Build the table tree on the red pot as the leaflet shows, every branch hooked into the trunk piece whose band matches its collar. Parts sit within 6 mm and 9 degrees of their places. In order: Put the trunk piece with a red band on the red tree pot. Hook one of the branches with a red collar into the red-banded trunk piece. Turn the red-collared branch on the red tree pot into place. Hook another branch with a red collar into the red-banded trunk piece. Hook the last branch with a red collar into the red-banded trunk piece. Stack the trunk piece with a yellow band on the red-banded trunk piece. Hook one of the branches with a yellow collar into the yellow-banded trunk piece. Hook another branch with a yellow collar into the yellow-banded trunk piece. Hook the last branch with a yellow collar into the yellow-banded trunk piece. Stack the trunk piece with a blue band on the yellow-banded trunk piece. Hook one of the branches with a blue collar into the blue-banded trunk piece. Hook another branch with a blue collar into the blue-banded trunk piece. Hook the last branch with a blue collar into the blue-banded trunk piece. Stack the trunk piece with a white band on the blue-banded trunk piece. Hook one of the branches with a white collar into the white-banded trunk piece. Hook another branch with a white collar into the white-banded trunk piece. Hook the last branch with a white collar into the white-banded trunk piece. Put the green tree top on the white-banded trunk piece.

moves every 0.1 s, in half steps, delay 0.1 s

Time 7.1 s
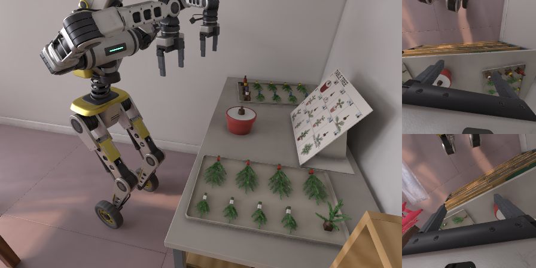C534 R474575470500600500549500587110e421530422 L511576540500600500549500587110e472523601

hold
L505504509500498500500
L515512524500492498500
L528520543499476496500
L540526557497454494500
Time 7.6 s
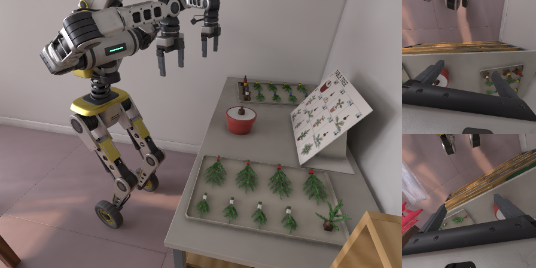C534 R474575469500600500549500587110e421530422 L514579545502600500541500591110e472526604

L542528561495436491500
L537528556495428491460
L535524550493426491460
L534522548491426489460
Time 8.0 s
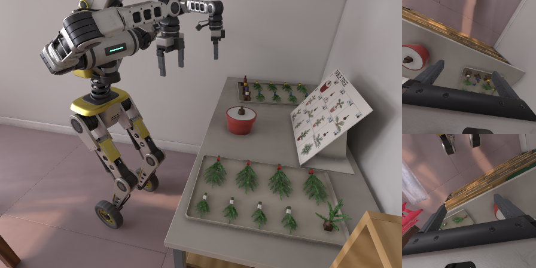C534 R474575469500600500549500587110e421530422 L523585557508600498491503600110e469532611

L535524550491426489500
L535524550489428491500
L537524550487428492460
L535524550485426492466e493544523
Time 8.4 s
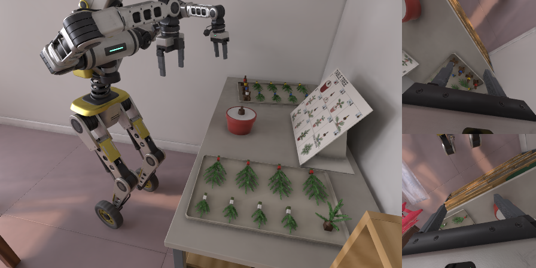C534 R474575469500600500549500587110e421530421 L531590568517598496441514580047e467539617

L534524548483426492500e493548523
L534524548483428492500e491548521
L535524550481428492500e494550517
L535526550479428493500e496558515
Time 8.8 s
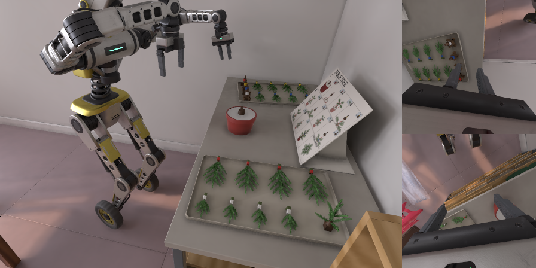C534 R474575470500600500549500587110e421530421 L538594577524597494412525542036e465547621

L534524548477430493500e496564513
L534524548477430495500
Re500500500 L534524548475430495500e502580500
L534526548473430493500
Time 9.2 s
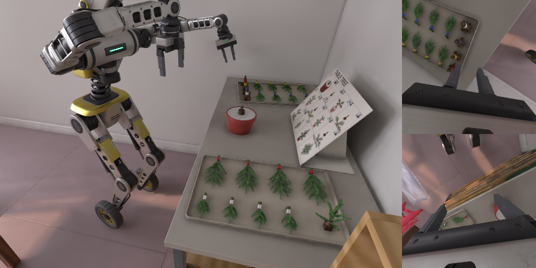C534 R474575469500600500549500587110e421530422 L546600589533594492407531480036e465565624

L535528550473430495500
L535526550471430496500
L534524548469432494500
L534528546467434494500e498528496
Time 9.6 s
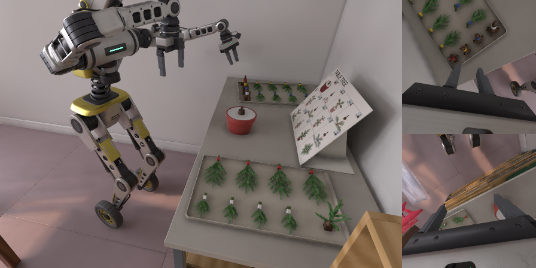C534 R474575469500600500549500587110e421530421 L554606599541591490432523431036e465577622

L539530550467434496500e501520494
L539534554467434496500e509524489
L541540551471448496500e512522486
L540550545482468498500
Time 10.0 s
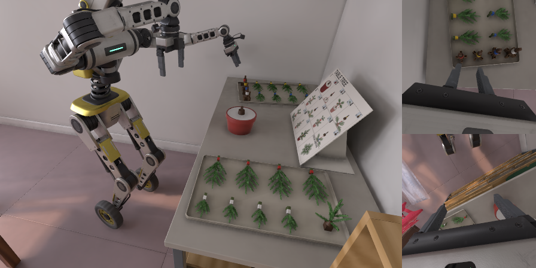C534 R474575469500600500549500587110e421530422 L561612609547588489468506406036e465581621

L530548530492484499500
L520540512498494498500
L508526501
hold
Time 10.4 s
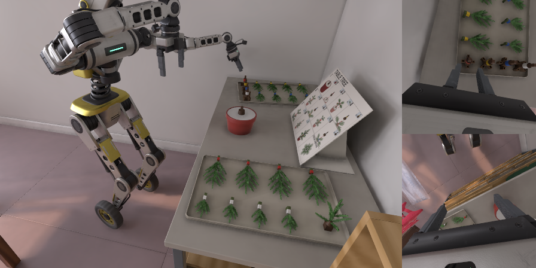C534 R474575469500600500549500587110e421530421 L567622614549587489478499402036e469585617

hold
hold
hold
L508514497
L516532496
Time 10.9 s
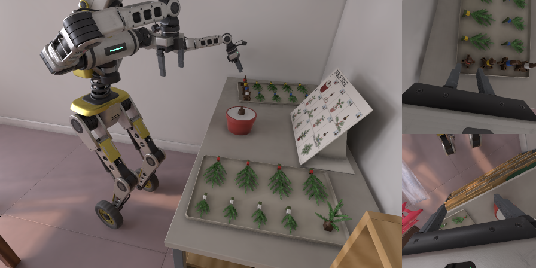C534 R474575469500600500549500587110e421530422 L567623614549586489478500402036e469586616

L522546495
L524550495
L526550495
L524544495
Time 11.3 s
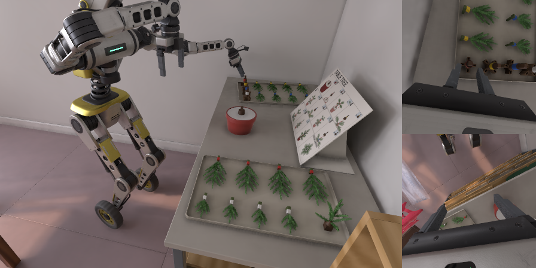C534 R474575470500600500549500587110e421530422 L572633613549587489478500402036e474590609

L518532496
L512522497
L506510499
hold
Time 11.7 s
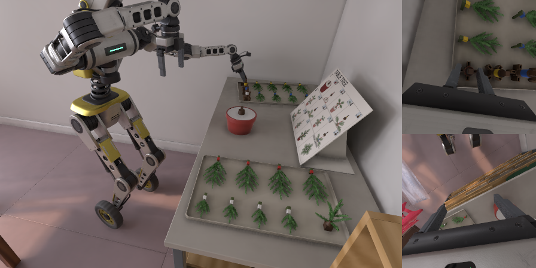C534 R474575470500600500549500587110e421530422 L575639612549587489478500402036e477591605

hold
L500500500500500500464
hold
hold
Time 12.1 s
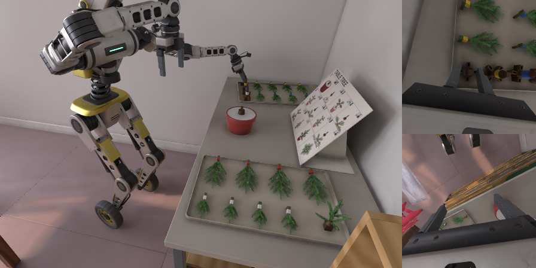C534 R474575470500600500549500587110e421530422 L575639612549586489478500402018e477591605

L500500500
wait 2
L500478500
L499454496
L497422488500504500500
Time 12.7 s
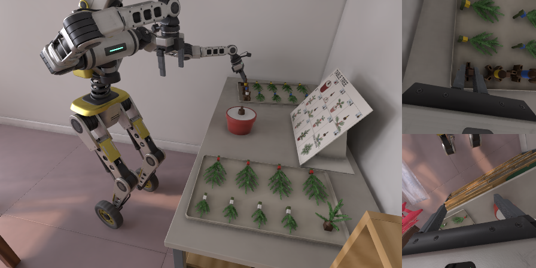C534 R474575470500600500549500587110e421530422 L575636612549586489478500402017e477590606

L493402473500510502500
L488398449500516502500
L480408424500522502500
L476430402500524500500e499488508
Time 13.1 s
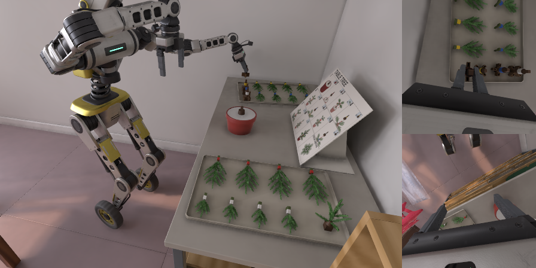C534 R474575470500600500549500587110e421530422 L573616604547587485470500405017e477585609

L472450389500522500500e500496502
L469470381498520502500
L468482375498520502500e513528472
L468490375500520500500e523558441
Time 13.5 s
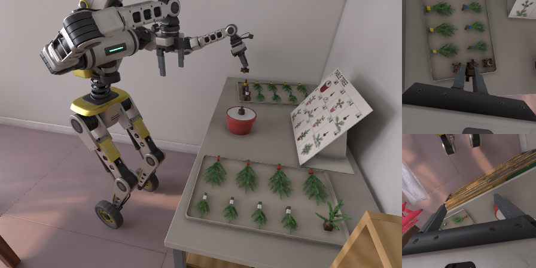C534 R474575470500600500549500587110e421530422 L566606580544587478455500411017e478587607

L468492375500518500500e527572414
L468494377498516500500e526566402
L468492377498514500500e523554394
L468492377500512500500e518544391
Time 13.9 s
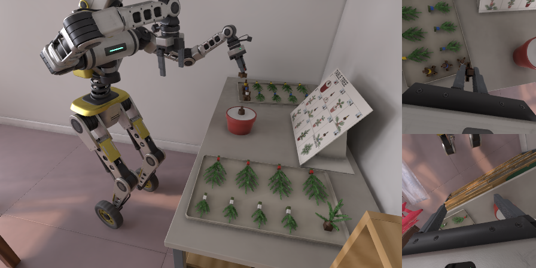C534 R474575470500600500549500587110e421530422 L559604553541587472443500418017e483601586

L468492375500512500500e514534389
L468494375500510500500e508526388
L468494377500508500500e500518389
L468494377500508498500e494512390
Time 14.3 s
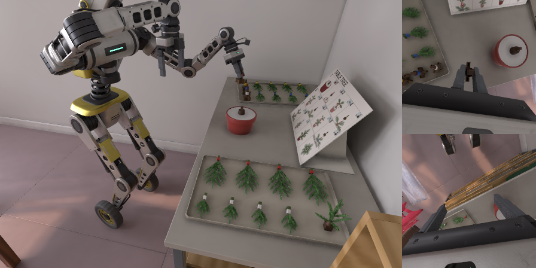C534 R474575470500600500549500587110e421530422 L551603526538587469437500422017e485607562

L470494377e486506391
L471498379498504500500e480500392
L472500387e473498399
L474510407500502500500e470502421
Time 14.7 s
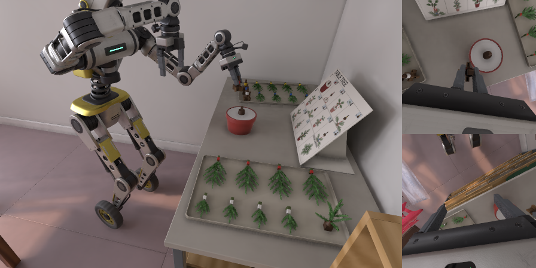C534 R474575469500600500549500587110e421530422 L544602500537587467434500425017e480607539

L481518430e471504443
L491526463e471512463
L498532488e473516479
L500522500e483512490
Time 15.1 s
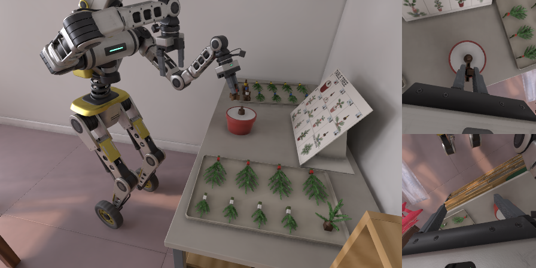C534 R474575469500600500549500587110e421530422 L541606487537587467434500425017e474609530

hold
hold
L500500500
hold
L500494498500494500500
